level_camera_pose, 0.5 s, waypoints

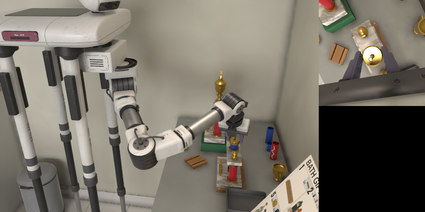R 292 668 1053, 19 90 39, 90 -1 -43, 41. Base. Camera 856, -1 44 90, 100 3 0
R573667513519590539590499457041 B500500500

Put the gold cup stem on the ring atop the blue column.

R573664513519590539590499457052
